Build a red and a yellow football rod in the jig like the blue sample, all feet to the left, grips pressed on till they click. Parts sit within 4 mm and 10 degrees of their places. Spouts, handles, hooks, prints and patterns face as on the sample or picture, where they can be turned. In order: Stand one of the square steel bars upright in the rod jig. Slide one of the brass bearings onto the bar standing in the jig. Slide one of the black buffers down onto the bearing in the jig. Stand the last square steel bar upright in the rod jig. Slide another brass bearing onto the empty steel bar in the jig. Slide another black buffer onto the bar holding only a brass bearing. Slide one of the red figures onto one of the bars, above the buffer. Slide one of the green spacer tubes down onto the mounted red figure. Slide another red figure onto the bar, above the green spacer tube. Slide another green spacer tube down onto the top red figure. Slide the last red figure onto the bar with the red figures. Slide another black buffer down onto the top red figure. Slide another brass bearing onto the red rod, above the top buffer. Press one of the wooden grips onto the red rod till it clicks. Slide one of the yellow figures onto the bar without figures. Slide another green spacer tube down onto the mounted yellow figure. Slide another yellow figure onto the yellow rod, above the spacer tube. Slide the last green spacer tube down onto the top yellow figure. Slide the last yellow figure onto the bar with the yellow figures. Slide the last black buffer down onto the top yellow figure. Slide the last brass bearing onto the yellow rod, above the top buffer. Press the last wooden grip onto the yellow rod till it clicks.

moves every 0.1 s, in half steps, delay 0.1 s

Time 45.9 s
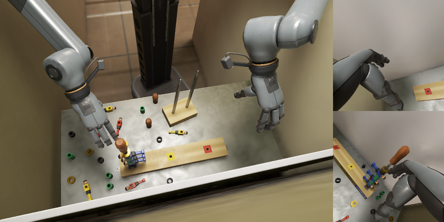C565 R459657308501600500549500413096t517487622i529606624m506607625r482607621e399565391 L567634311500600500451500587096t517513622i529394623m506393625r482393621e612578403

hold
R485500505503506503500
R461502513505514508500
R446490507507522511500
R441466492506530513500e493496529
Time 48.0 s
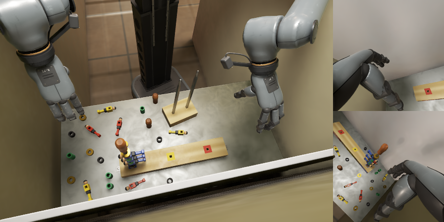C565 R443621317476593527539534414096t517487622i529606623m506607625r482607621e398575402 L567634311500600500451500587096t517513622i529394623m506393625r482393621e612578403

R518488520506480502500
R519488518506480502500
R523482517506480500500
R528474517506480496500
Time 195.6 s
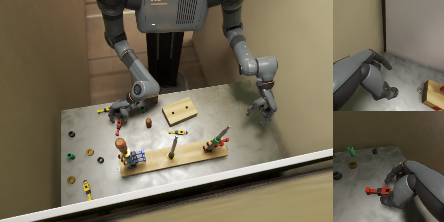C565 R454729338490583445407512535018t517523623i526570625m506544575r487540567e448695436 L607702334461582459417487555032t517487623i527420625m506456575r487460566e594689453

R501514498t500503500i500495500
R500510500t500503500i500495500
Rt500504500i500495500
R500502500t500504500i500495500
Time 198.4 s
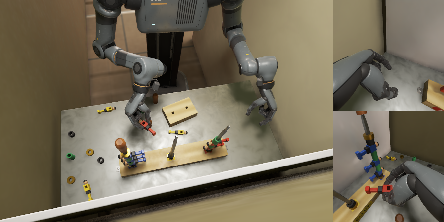C565 R488690321542577453416513447005t516530623i525559625m506544564r487542557e437694418 L607702334461582459417487555032t517487623i527420625m506456575r487460566e594690453

R553416479496464494500e517496432
R550412481497466497500e523492428
R551412483499466497500e528486421
R552414481499464497500e531480418
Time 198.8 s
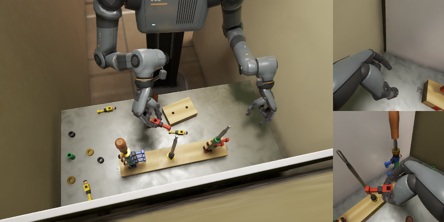C565 R500672317555575464433514427005t516530623i525559625m506544564r487542557e441692404 L607702334461582459417487555032t517487623i527420625m506456575r487460566e594690453

R557418479500464500500e539474414
R563420475500464500500e544464412
R571428471501464503500
R577440465502466507500e532444410
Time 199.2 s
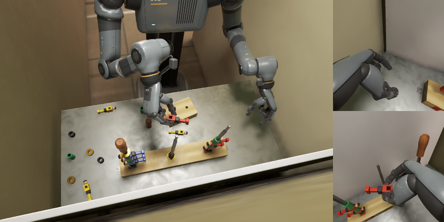C565 R513654313563575480456514411005t516530623i525559625m506544564r487542557e449686385 L607702334461582459417487555032t517487623i527420625m506456575r487460566e594689453

R583450461501468509500e521432412
R587460456501468509500e529432423
R592472456500468511500e537434435
R594480456500470511500e527428440
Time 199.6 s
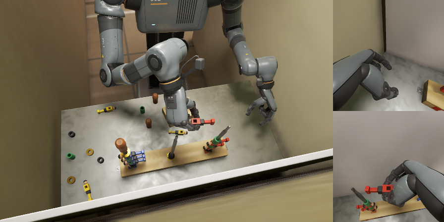C565 R532644305560580497478513403005t516530623i525559625m506544564r487542557e457673366 L607702334461582459417487555032t517487623i527420625m506456575r487460566e594689453

R582490465499476508500e520438454
R560498476498482506500
R532502489
R510502495500498500500
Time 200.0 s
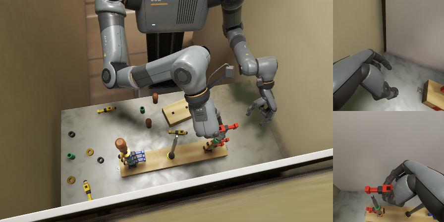C565 R548642300554584507494511401005t516530623i525559625m506544564r487542557e463660356 L607702334461582459417487555032t517487623i527420625m506456575r487460566e594690453

Rt505514496i499485494m500501500r500501499
hold
hold
R500500500498500499500
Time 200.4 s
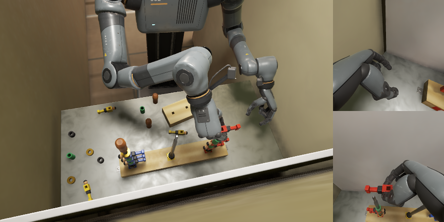C565 R548642299555584507495512401006t517530623i525559625m506545563r486543556e464659356 L607702334461582459417487555032t517487623i527420625m506456575r487460566e594690453

R517500511e499494497
R546502526501502498500e505484491
R553504529e511482489
R536506518501502498500e505488493
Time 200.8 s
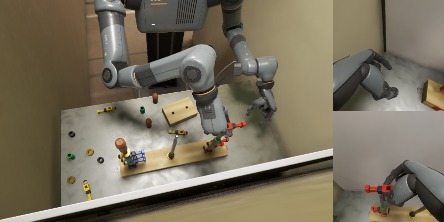C565 R554643303555583506494512401006t518530623i525559625m506545563r486543556e464658355 L607702334461582459417487555032t517487623i527420625m506456575r487460566e594689453

R516508508e499496497
R503514503e495504502
R497524501
R498532499
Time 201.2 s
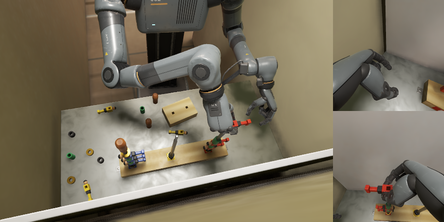C565 R558645304556583506493512401006t518530623i525559625m506545563r486543556e464657355 L607702334461582459417487555032t517487623i527420625m506456575r487460566e594690453

R500542500
R500552500
R500564500
R500576500
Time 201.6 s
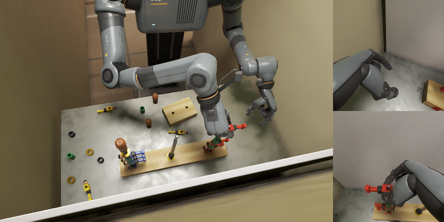C565 R558655304556583506493512401006t518530623i525559625m506545563r486543556e462661357 L607702334461582459417487555032t517487623i527420625m506456575r487460566e594689453

R500584500
R500586500
R499572502e482524519
R499548502t502515496
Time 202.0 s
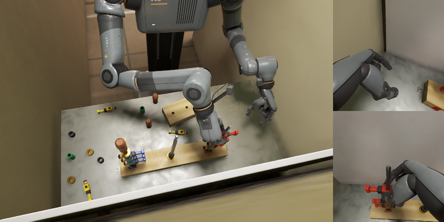C565 R558673304556583506493512401006t518530623i525559625m506545563r486543556e459669363 L607702334461582459417487555032t517487623i527420625m506456575r487460566e594689453

R500526500
hold
hold
hold
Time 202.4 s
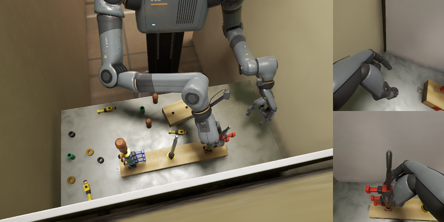C565 R558678304556583506493512401005t516530623i525559625m506545563r486543556e457671364 L607702334461582459417487555032t517487623i527420625m506456575r487460566e594690452

hold
hold
R499498502
hold
R498498499
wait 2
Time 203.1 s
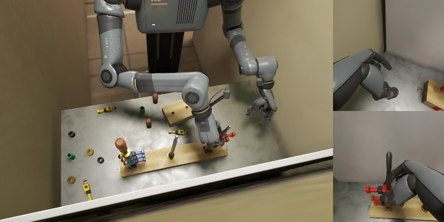C565 R558678304556583506493512401005t516530623i525559625m506545563r486543556e457671364 L607702334461582459417487555032t517487623i527420625m506456575r487460566e594690452

R500502500t503511497i499489496
Rt501504499i500496499
R500502500t500499500i500501500
Rt500499500i500501500
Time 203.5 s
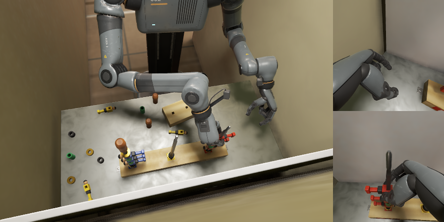C565 R558678304556583506493512401006t516530623i525560625m506545563r486543556e457671364 L607702334461582459417487555032t517487623i527420625m506456575r487460566e594690452

Rt500498500i500502500
R497496501t500498500i500502500
R489488500t500494500i500507500m500500502r500499502
R475482499500502500500t500489500i501512500m500499506r500499505
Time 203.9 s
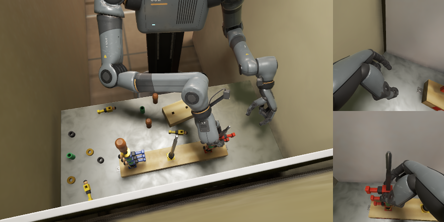C565 R557677304556583506493512401010t516527623i525563625m506545564r486543556e457671364 L607702334461582459417487555032t517487623i527420625m506456575r487460566e594690452

R453486506501510503500t501486500i502516500m500498507r500499505
R432494515500520506500t501490500m500499507r500499505
R415510526499526508500m500500506r500499505
R406524533502524507500i500502500r500499505e438526540
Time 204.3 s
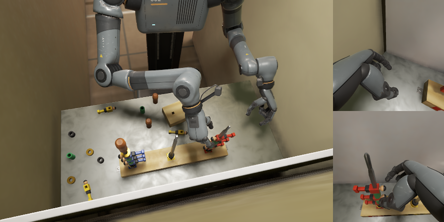C565 R546675306554584500483511402030t517514623i526579625m506543571r487542562e452672366 L607702334460582459417487555032t517487623i527420625m506456575r487460566e594690452

R403536536502520507500r500499504e430524548
R401540535502518507500e430522555
R404542534502516507500e430520559
R402542533502516507500e431514564
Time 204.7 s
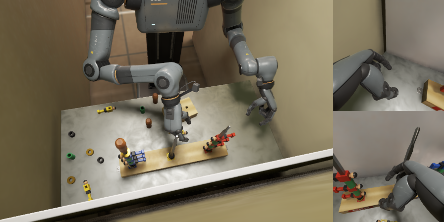C565 R525683313550586493468511406032t517513623i527580625m506544574r487540567e438678376 L607702334460582459417487555032t517487623i527420625m506456575r487460566e594689453

R401540529502514505500e429508569
R399538524500512504500e429500574
R399538519501512503500e431494574
R398536515501512503500e433486575
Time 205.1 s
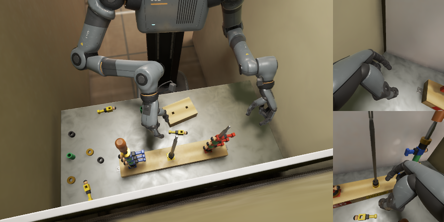C565 R503691318546588488458510410032t517513623i527580625m506544574r487540567e422680391 L607702334460582459417487555032t517487623i527420625m506456575r487460566e594689453

R398532510499512502500e437478577
R397530508500510500500
R395530505500512500500
R393530504500512500500
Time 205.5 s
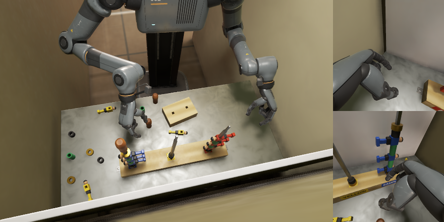C565 R481698320545588485451510413032t517513623i527580625m506544574r487540567e408675408 L607702334460582459417487555032t517487623i527420625m506456575r487460566e594689453

R393530504500512500500
R395528505499514502500e470466563
R397528508499516502500e475466559
R397528508501518503500e483472556
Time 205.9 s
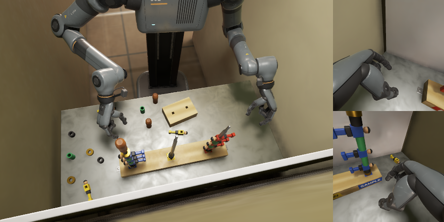C565 R458704321543588480443509418032t517513623i527580625m506544574r487540567e400669423 L607702334460582459417487555032t517487623i527420625m506456575r487460566e594689453

R396530510501518503500e489476551
R397530512501518503500
R397530512501520503500
R397530512501520503500
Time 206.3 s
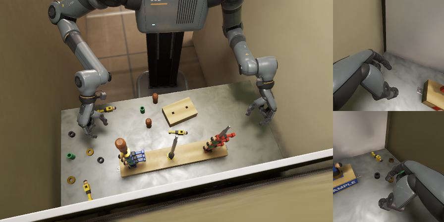C565 R435710322539589476433510427032t517513623i527580625m506544574r487540567e397663435 L607702334460582459417487555032t517487623i527420625m506456575r487460566e594690453

R399532513501520503500e501488530
R398532515503522503500e502490524
R398532515502524505500e504498519
R403536514502522505500e505504515
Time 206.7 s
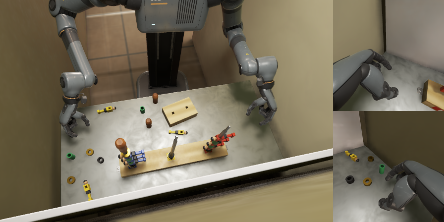C565 R413717325533590472422509438032t517513623i527580625m506544574r487540567e397660442 L607702334461582459417487555032t517487623i527420625m506456575r487460566e594689453

R421534511501520503500e506508507
R441530508501516503500
R469518503501510503500
R491506501
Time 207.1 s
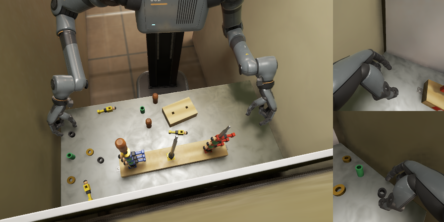C565 R397724327528591469414508449032t517513623i527580625m506544574r487540567e399662444 L607702334461582459417487555032t517487623i527420625m506456575r487460566e594690452

R500500500
hold
R501502498t500503500i500497500
R505514493t500505500i500495500
R510528491t500505500
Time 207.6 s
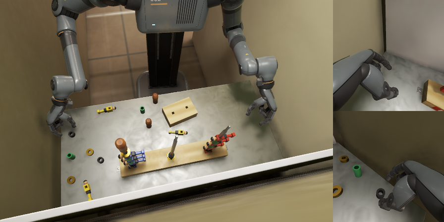C565 R397725326527591468414508450032t517513623i526579625m506544574r487540567e399662443 L607702334461582459417487555032t517487623i527420625m506456575r487460566e594690452

R507534492t500504500i500495500
R507530494t500504500i500495500
R503522497i500495500
R500514500t500503500i500495500
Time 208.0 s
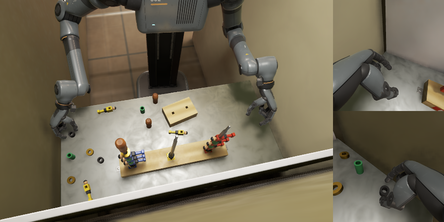C565 R398731325527591468414508450023t517519623i526573625m506544574r487540567e401667441 L607702334461582459417487555032t517487623i527420625m506456575r487460566e594690452

R500510500t500503500i500495500
Rt500503500i500495500
Rt500504500i500495500
Ri500495500
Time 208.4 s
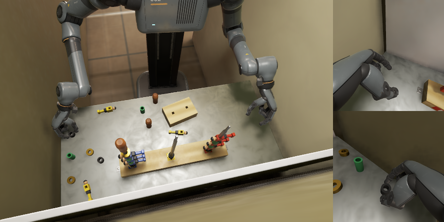C565 R398733324527591468414508450017t517522623i525567625m506544574r487540567e402668441 L607702334461582459417487555032t517487623i527420625m506456575r487460566e594690452

Rt500504500i500495500
Rt500504500i500494500
Rt500502500i500496499
R499496502t500508498i499491496m500500498r500500498
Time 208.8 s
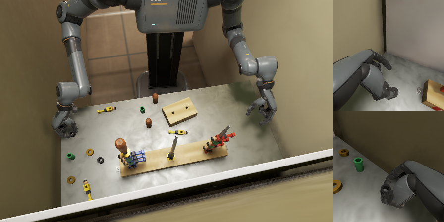C565 R398733324527591468414508450012t517525624i525562626m506544574r487540567e402668441 L607702334461582459417487555032t517487623i527420625m506456575r487460566e594690452

R499490502t501514496i499486494m500500497r500500497
R500476500t502516496
R503464497t503516496i499486495m500500497r500500497
R520458493500492500500m500500497r500500497e482474497
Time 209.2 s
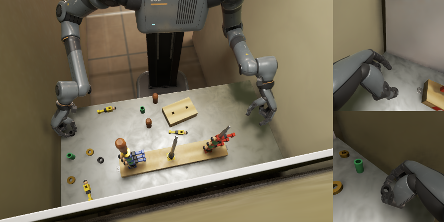C565 R398731325527591468414508450010t515526623i525560624m506544572r487540564e402667441 L607702334461582459417487555032t517487623i527420625m506456575r487460566e594690452

R543454488502484501500m500500497
R567454482502480501500m500500497r500500497
R586456477502476501500
R595460476502476501500t504515497i499485495m500500497r500500497e487494467
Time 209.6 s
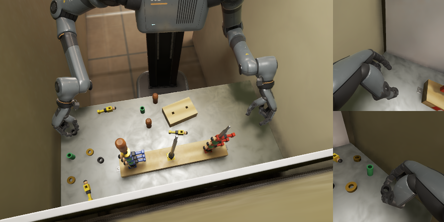C565 R407721322529591471419508442010t515526623i525561624m506544568r487540561e398662440 L607702334461582459417487555032t517487623i527420625m506456575r487460566e594689453

R598462479500476500500e489494462
R597464481500478500500m500500497r500501498
R598462484500478500500
R599462486500480500500
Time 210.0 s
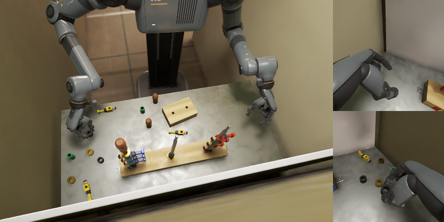C565 R428713318533592477430508429010t516526623i525561625m506544565r487541558e396662432 L607702334461582459417487555032t517487623i527420625m506456575r487460566e594690453

R598460490501482498500m500501499r500501499e504510450
R598458495501484498500e505510448
R597458498500486500500e512514447
R596456500500488500500e518520442
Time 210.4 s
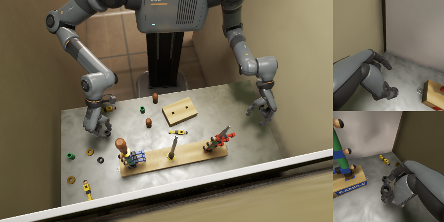C565 R449704317536592482440508420010t516526623i525561625m506545564r487542557e397665422 L607702334461582459417487555032t517487623i527420625m506456575r487460566e594690452

R596454500501488498500t505515496r500501500e523520440
R595452502501490498500e527520435
R595450504501490498500
R593450503501490498500
